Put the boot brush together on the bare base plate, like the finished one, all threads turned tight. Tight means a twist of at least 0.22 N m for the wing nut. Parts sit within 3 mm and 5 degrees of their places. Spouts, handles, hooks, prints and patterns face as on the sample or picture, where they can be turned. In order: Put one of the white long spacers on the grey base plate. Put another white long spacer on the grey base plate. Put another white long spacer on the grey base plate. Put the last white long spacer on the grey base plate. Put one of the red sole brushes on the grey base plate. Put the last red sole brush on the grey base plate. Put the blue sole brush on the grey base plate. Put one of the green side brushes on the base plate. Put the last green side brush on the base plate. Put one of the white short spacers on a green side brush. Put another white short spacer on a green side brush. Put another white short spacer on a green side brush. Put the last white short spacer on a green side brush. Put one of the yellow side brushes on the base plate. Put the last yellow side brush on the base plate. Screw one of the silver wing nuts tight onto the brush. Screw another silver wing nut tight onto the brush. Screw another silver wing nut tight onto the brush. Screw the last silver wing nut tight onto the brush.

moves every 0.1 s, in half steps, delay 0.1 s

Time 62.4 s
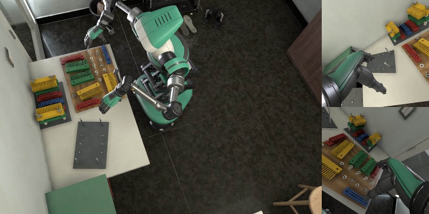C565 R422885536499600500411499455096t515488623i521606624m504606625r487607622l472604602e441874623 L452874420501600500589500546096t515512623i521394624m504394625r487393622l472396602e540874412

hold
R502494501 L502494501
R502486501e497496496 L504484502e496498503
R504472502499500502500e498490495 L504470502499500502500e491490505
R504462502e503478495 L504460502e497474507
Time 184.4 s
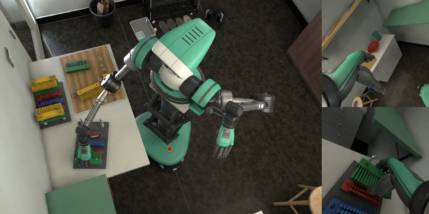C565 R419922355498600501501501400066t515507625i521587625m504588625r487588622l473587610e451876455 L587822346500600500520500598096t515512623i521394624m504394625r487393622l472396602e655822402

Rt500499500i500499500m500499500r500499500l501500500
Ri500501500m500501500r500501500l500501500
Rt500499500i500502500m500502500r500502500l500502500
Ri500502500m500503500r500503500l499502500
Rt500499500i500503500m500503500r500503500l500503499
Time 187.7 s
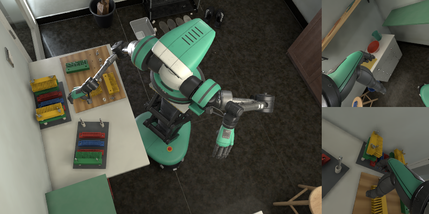C565 R398910447499600500400499501083t515498624i521595626m504596625r487596622l473597606e464880521 L587822346500600500520500598096t515512623i521394624m504394625r487393622l472396602e655822402

R471520613501556498500
R473520613503556499500
R473520613503556499500
R473522613500556500500
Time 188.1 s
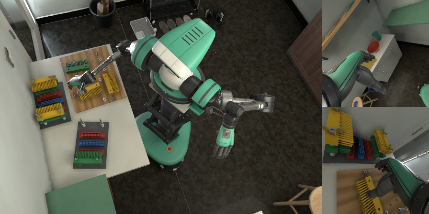C565 R392913469499600500408499539083t515498624i521595626m504596625r487596622l473597606e471882524 L587822346500600500520500598096t515512623i521394624m504394625r487393622l472396602e655822402

R471520613500554500500e519506507
R473522613503556499500e509504504
R474520612503556499500e504504497
R474520612500556500500e501506494
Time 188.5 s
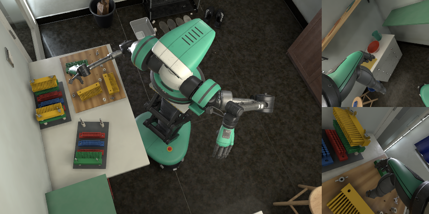C565 R386917492499600500430500571083t515498624i521595626m504596625r487596622l473597606e474883524 L587822346500600500520500598096t515512623i521394624m504394625r487393622l472396602e655823402

R473518609500554500500e493502492
R474518607501554498500
R476516597502548501500
R481514582502540501500
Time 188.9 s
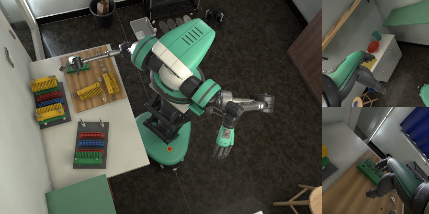C565 R381920513499600499461500592083t515498624i521595626m504596625r487596622l473597606e471883522 L587822346500600500520500598096t515512623i521394624m504394625r487393622l472396602e655822402

R486518558500528500500
R492526532500516500500
R497526512
R500514504503502499500
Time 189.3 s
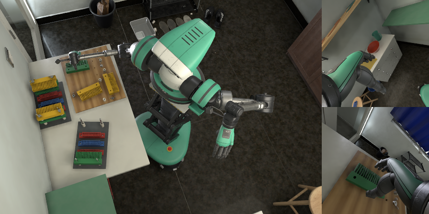C565 R379924522499600499474501597083t515498624i521595626m504596625r487596622l473597606e470884521 L587822346500600500520500598096t515512623i521394624m504394625r487393622l472396602e655822402

R500504500
hold
hold
hold
R499510497499500502500
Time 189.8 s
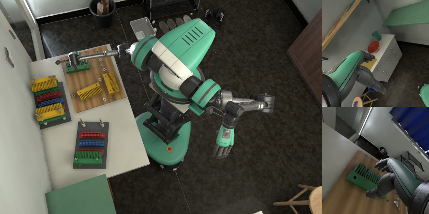C565 R379925522499600500474500597083t515498624i521595626m504596625r487596622l473597606e469884520 L587822346500600500520500598096t515512623i521394624m504394625r487393622l472396602e655822402

R495522496
R497530496
R496530498
R500528500
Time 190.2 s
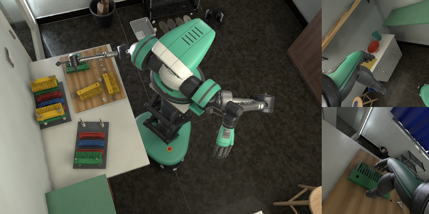C565 R378930521498600499474500597083t515498624i521595626m504596625r487596622l473597606e469885519 L587822346500600500520500598096t515512623i521394624m504394625r487393622l472396602e655822402

R500520500
hold
R501504498
hold
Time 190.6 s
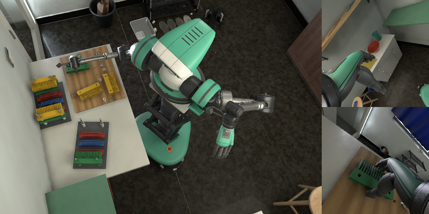C565 R378933521498600499474500597083t515498624i521595626m504596625r487596622l473597606e470885518 L587822346500600500520500598096t515512623i521394624m504394625r487393622l472396602e655822402

R500500500
Rt500505501i500498500m500498500r500497500l500498501
Rt500507501i500496500m500495500r500495500l500496502
R500500500500498500500t500506500i500496500r500495500l500496502
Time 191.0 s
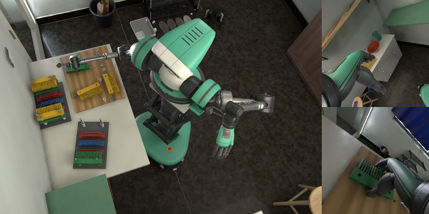C565 R378933521498600499474500597077t515501625i521593626m504593625r487593622l473595607e470885518 L587822346500600500520500598096t515512623i521394624m504394625r487393622l472396602e655822402

Ri500496500m500495500r500495500l500496502
Rt500503500i500496500m500495500r500495500l500496501
Rt500504500i500496500m500495500r500495500l500495501
Rt500501500i500496500m500500499r501500500l500494501
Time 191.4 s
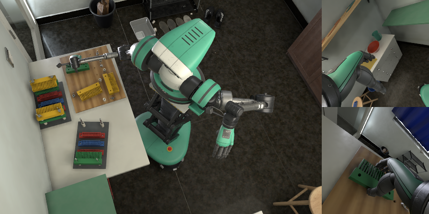C565 R378933521498600499473500596069t515504624i521588626m504588626r487587622l473588609e470885519 L587822346500600500520500598096t515512623i521394624m504394625r487393622l472396602e655822402

Rt500511500i500496500m500498499r500499500l500497500
Rt502534496i500485500m500492499r500496500
R500498500t504554486i499474497m500485498r500493500l500498500
R500496500t504557482i499469496m500483498r501492500l500496501
R500480500t503557480i500466494m501481497r501491499l500495501e498492510
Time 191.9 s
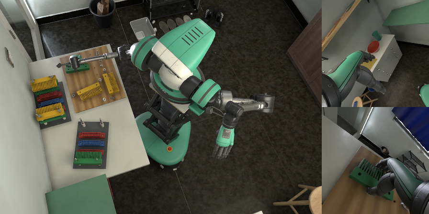C565 R378933521498600499473500596065t517508625i520588626m503588625r487587622l472586609e470885519 L587822346500600500520500598096t515512623i521394624m504394625r487393622l472396602e655822402

R501462498m501480497
R504442491500494500500
R508430477500484500500
R518436453500466500500
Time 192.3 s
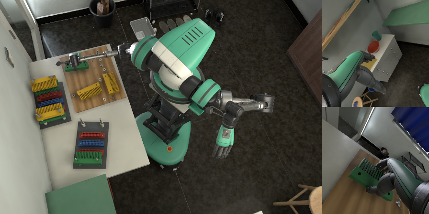C565 R379923519498600499468500595065t518507625i521588625m504587625r487587621l472585609e470884522 L587822346500600500520500598096t515512623i521394624m504394625r487393622l472396602e655822402

R524452434500452500500
R530470421500442500500e533494529
R530478417500440500500t501557479r501491500l501497500e531492528
R532482413500438500500e526490525
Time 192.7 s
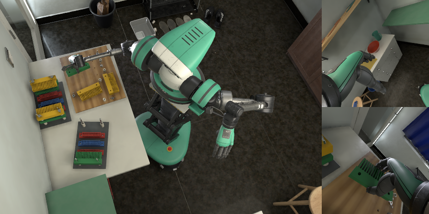C565 R385915504498600500435499576065t518507625i521588625m504587625r488586622l473584609e476882527 L587822346500600500520500598096t515512623i521394624m504394625r487393622l472396602e655822402

R532480413498438499500e522490524
R532480413498438499500t500557479l500496501e517488521
R531480415500438500500e511486519
R531480415500438500500e505484518
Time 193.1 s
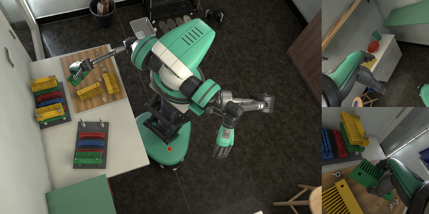C565 R392912486498600500409498541065t517507624i521587625m504587625r488587622l473584609e480880531 L587822346500600500520500598096t515512623i521394624m504394625r487393622l472396602e655822402

R531480415498438499500e497482516
R531480415498438499500t501558480m501481496r501492499l501497500e489482515
R531480415500438500500e483482512
R531480415500438500500e477480507
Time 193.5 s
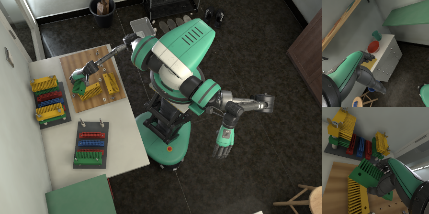C565 R398908468499600500400499498065t516507624i521587625m504587625r488587622l473584609e478876534 L587822346500600500520500598096t515512623i521394624m504394625r487393622l472396602e655823402

R530478413498440499500e470478503
R529478414498440499500
R529478414498438499500
R531478415500438500500
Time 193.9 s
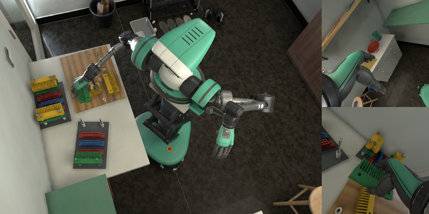C565 R405904451499600500410499456065t516507624i521587625m504587625r488587622l473584609e471872534 L587822346500600500520500598096t515512623i521394624m504394625r487393622l472396602e655822402

R529480414500438500500
R529478414497438501500
R530478413498438499500
R530478413498440499500e426452470
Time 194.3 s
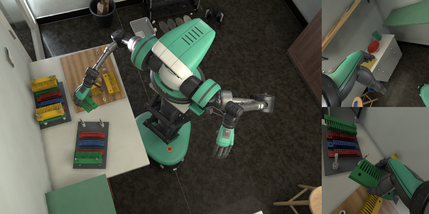C565 R412900433499600500438500421065t516507624i521587625m504587625r488587622l473584609e458865531 L587822346500600500520500598096t515512623i521394624m504394625r487393622l472396602e655822402

R527478413498440499500e425450462
R527478415498440499500e435468450
R526478417498440499500e449500434
R524478425497446501500
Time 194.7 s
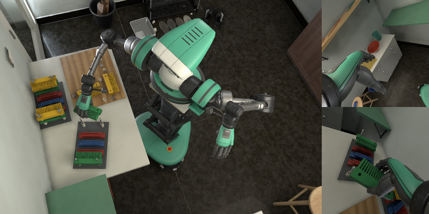C565 R418896417499600501477501403065t516507624i521587625m504587625r488587622l473584609e445859521 L587822346500600500520500598096t515512623i521394624m504394625r487393622l472396602e655822402

R521484437497456501500
R514496456498470499500
R507508475500484500500
R502514490500494500500
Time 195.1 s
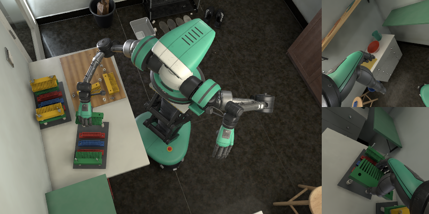C565 R421896407499600500500500400065t516507624i521587625m504587625r488587622l473584609e441864510 L587822346500600500520500598096t515512623i521394624m504394625r487393622l472396602e655822402

R501512498
R499508502
hold
hold
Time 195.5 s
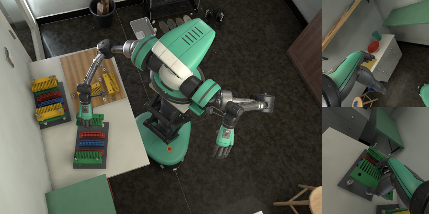C565 R421898407499600500501500400065t516507624i521587625m504587625r488587622l473584609e442865510 L587822346500600500520500598096t515512623i521394624m504394625r487393622l472396602e655822402

hold
R498504499499498502500
R496510498500496504500t501558480l500496501
R496514498
R497512501501498503500
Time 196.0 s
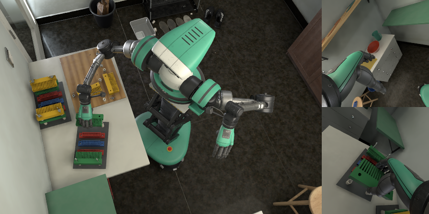C565 R420900406497600500503500400065t515507624i521587625m504587625r488587622l473584609e442865510 L587822346500600500520500598096t515512623i521394624m504394625r487393622l472396602e655822402

R500512500
R500512500
R500512500
R500512500
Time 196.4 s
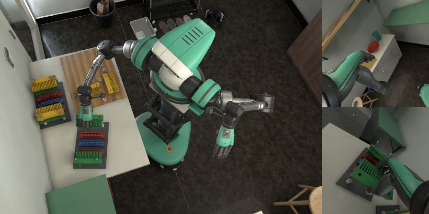C565 R420902407497600500503501400065t515507624i521587625m504587625r488587622l473584609e443866510 L587822346500600500520500598096t515512623i521394624m504394625r487393622l472396602e655822402

R500512500
R500512500
hold
hold
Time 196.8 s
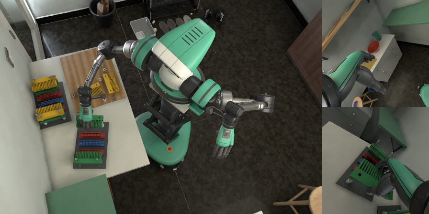C565 R420905407497600500503501400065t515507624i521587625m504587625r488587622l473584609e443867510 L587822346500600500520500598096t515512623i521394624m504394625r487393622l472396602e655822402

hold
R500512500
R500528500
R500542500
R500546500
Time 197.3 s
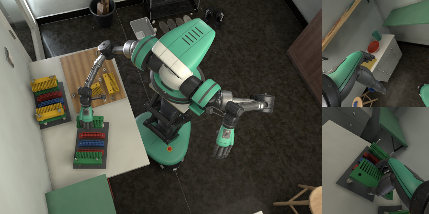C565 R420909406497600500503501400065t515507624i521587625m504587625r488587622l473584609e444868510 L587822346500600500520500598096t515512623i521394624m504394625r487393622l472396602e655822402

R500548500
R500548500
R500540500t503558480l500497501
R500528500
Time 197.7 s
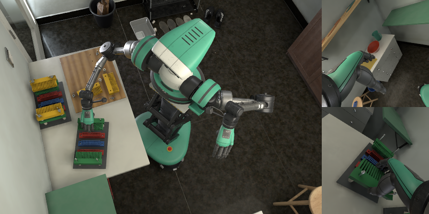C565 R420919406497600501503501400065t515507624i521587625m504587625r488587622l473584609e446871509 L587822346500600500520500598096t515512623i521394624m504394625r487393622l472396602e655822402

R500518500
R500514500
R500508500l500498500
hold
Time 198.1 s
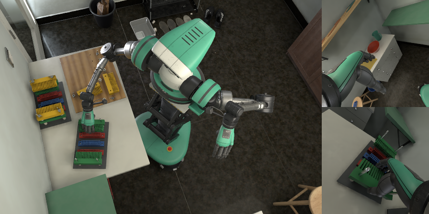C565 R420923406497600500503500400065t515507624i521587625m504587625r488587622l473585610e447872509 L587822346500600500520500598096t515512623i521394624m504394625r487393622l472396602e655822402

R500500500
hold
Rt501546489i499475497m500486497r500494500
Rt500516499i500492500m500495500r500498500l500499500
Rt500499500i500501500m500501500r500501500l500501500
Rt500499500r500501500
Rt500499500i500502500m500502500r500502500l500503500
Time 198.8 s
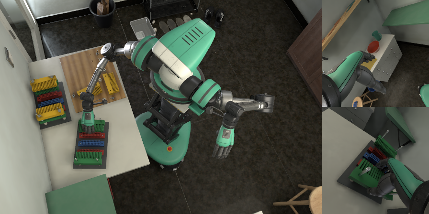C565 R420923406496600500503500400069t515504624i521589625m504589625r488588622l473586609e447872509 L587822346500600500520500598096t515512623i521394624m504394625r487393622l472396602e655822402

R500500500t500499500i500502500m500502500r500503500l501500501
Rt500497499i500506500m500505500r500506500l500502500
Rt500491499i500510500m500510500r500510500l499508497
R500500500t500492500i500510500m500510500r500510500l499509497
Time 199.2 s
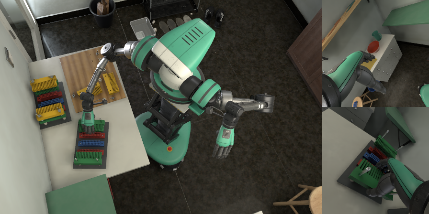C565 R420923406497600500503500400076t515502624i521593626m504593625r488593622l474588610e447872509 L587822346500600500520500598096t515512623i521394624m504394625r487393622l472396602e655822402

Rt500496501i500504500m500505500r500505500l499508497
R500498500t500501501i500499500m500499500r500500499
R500484500t500503500i500496500m500497500r500497500
R500470500i500496500m500496500r500496500
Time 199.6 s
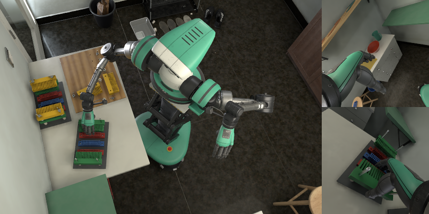C565 R420923406497600500503500400088t515496624i521599626m504599625r488599622l473595607e447872509 L587822346500600500520500598096t515512623i521394624m504394625r487393622l472396602e655822402

R500462500
R500466500
R500478500
hold
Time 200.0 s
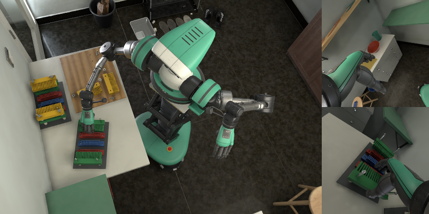C565 R420916406496600500503500400083t515498624i521596626m504596625r488596622l473595607e445870510 L587822346500600500520500598096t515512623i521394624m504394625r487393622l472396602e655822402

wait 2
Rm500499500
Rt500498501i498503500m500486498r500493500l499500500
Rt500494500i496507499m500461482r500466491l501481504
Rt500492499i495508498m501455463r501448468l505453492
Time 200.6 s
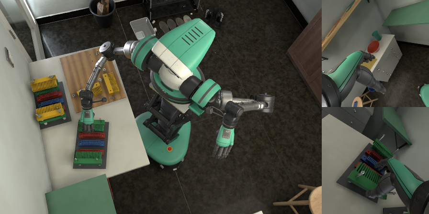C565 R420915406497600500503500400080t515496625i520598626m504586624r488591622l473593608e445870510 L587822346500600500520500598096t515512623i521394624m504394625r487393622l472396602e655822402

Rt500493498i496506498m502466458r502457451l507447465
Rt500495499m502486472r502481458l503468449
Rm501496488r501496480l500494463
Rm500499494l499503485
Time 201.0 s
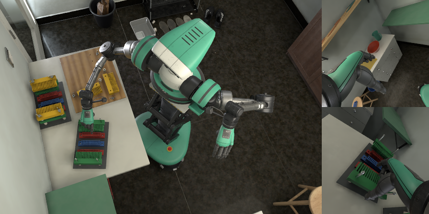C565 R420915406497600500503500400071t515488623i516605624m506543580r490541571l479537568e445870510 L587822346500600500520500598096t515512623i521394624m504394625r487393622l472396602e655822402

Rm500500495r500500498
Rr500500496l501500498
hold
Rr500500498
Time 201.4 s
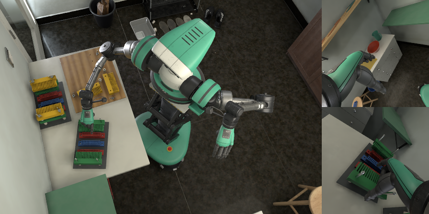C565 R420915406497600500503500400072t515488623i515605623m506543574r490540567l479539560e445870510 L587822346500600500520500598096t515512623i521394624m504394625r487393622l472396602e655822402

hold
hold
R500484504t500502501i500494502
R501470512t500507502i500486502
R506470529500496496500t500512501i500483501
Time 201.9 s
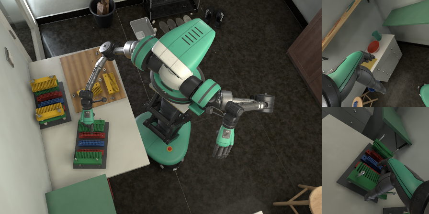C565 R420913407496600500503500400069t515489623i515602625m506543574r490540566l479539560e445868511 L587822346500600500520500598096t515512623i521394624m504394625r487393622l472396602e655822402

R511482547501494494500t500513501i500488500
R515498571501492489500i499489500
R518510588501492487500i499487500
R521514596501490487500t500504498i500488500e521438574
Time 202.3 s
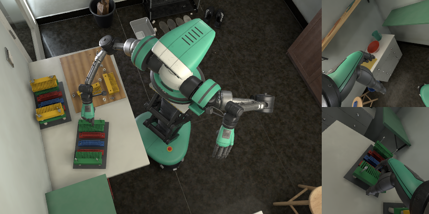C565 R423911418502600500508500400045t515503626i515583625m506543574r490540566l479539560e446859523 L587822346500600500520500598096t515512623i521394624m504394625r487393622l472396602e655822402

R524514595501490487500t500508499i501489500e544480565
R523516597502490486500t500510500i500495500e562516556
R522518603502490486500t500511500i500496500
R520520602504488486500t500511500
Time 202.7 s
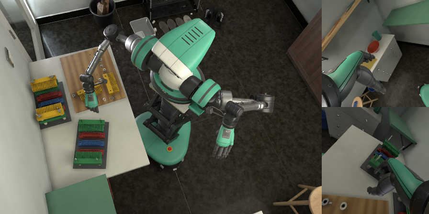C565 R428914437511599501515500401030t515512625i515571625m506543574r490540566l479539560e458858535 L587822346500600500520500598096t515512623i521394624m504394625r487393622l472396602e655823402

R520524598504490486500t500511500i500498500
R516536578503492488500t500509498i501487497m500500499r500500499l500500499
R512550554502494492500t499500500i500499500m500501500r500500499l500500501
R504552529t500502500i500498500l500500501
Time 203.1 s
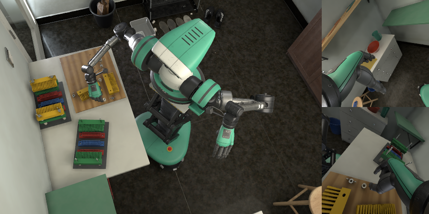C565 R432920455518598503522499402014t515525624i516564624m506543573r490540566l479539559e468862540 L587822346500600500520500598096t515512623i521394624m504394625r487393622l472396602e655823402

R501544512t500500501i499506501m500500501r500500501
R501526503
hold
R500500500l500500499
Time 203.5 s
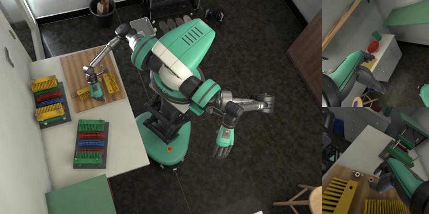C565 R433928458519598504523499403017t515524625i515569625m506543574r490540567l479539560e469863540 L587822346500600500520500598096t515512623i521394624m504394625r487393622l472396602e655823402

hold
R500500500
R500510500
R500522500503500499500
R500528500
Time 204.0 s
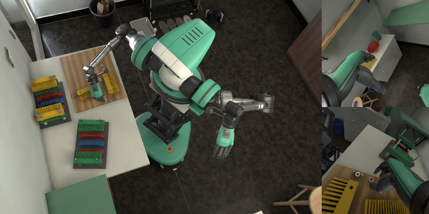C565 R433929458519598504522500403017t515524625i515569625m506543574r490540567l478539559e468863539 L587822346500600500520500598096t515512623i521394624m504394625r487393622l472396602e655823402

R500528500e494502495
R499524502e495502496
R500518500
R500510500
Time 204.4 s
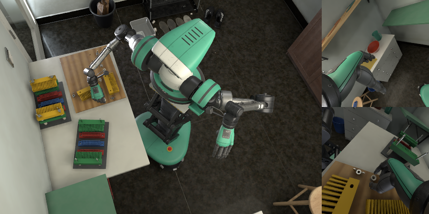C565 R433934458520598505522501403017t515524625i515569625m506543574r490540567l478539559e467864538 L587822346500600500520500598096t515512623i521394624m504394625r487393622l472396602e655822402

R500504500
hold
R500500500
Rt500503500i500499500
Rt500506500i500496500
hold
